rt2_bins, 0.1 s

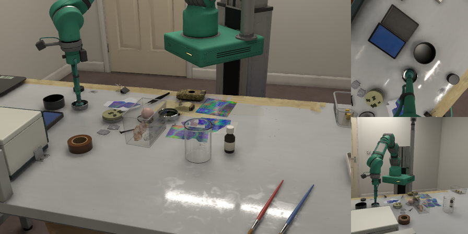R 673 206 -2, 0 0 -100, 0 -100 0, 0. Camera 962 1408 539, -43 -79 -44, -87 49 -3

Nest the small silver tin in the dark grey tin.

0 128 128 135 128 128 128 255
